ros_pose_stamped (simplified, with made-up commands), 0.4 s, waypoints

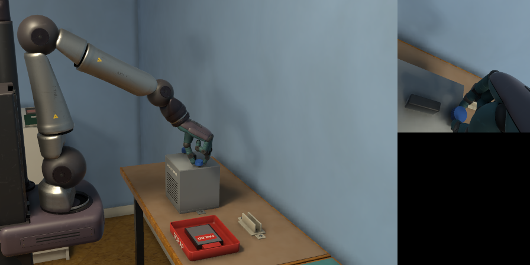R 445 -4 1002, 0 1 -100, 96 -26 -1, 9, tips 16 30 124, 15 64 125, 6 45 63, -10 43 56, -22 42 51. Camera -39 -1246 1493, 35 89 -29, 93 -36 1
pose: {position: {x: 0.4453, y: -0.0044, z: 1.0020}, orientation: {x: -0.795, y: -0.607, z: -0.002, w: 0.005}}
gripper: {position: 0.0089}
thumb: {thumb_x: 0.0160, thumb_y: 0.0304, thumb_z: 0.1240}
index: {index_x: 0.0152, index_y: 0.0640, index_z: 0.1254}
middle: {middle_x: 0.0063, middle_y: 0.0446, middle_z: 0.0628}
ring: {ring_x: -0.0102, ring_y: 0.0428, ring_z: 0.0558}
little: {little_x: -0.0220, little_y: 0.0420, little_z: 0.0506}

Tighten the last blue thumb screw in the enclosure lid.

pose: {position: {x: 0.4459, y: -0.0044, z: 1.0026}, orientation: {x: -0.944, y: -0.330, z: 0.001, w: 0.001}}
gripper: {position: 0.0000}
thumb: {thumb_x: 0.0181, thumb_y: 0.0519, thumb_z: 0.1160}
index: {index_x: 0.0190, index_y: 0.0411, index_z: 0.1165}
middle: {middle_x: 0.0063, middle_y: 0.0442, middle_z: 0.0632}
ring: {ring_x: -0.0103, ring_y: 0.0430, ring_z: 0.0555}
little: {little_x: -0.0215, little_y: 0.0416, little_z: 0.0512}
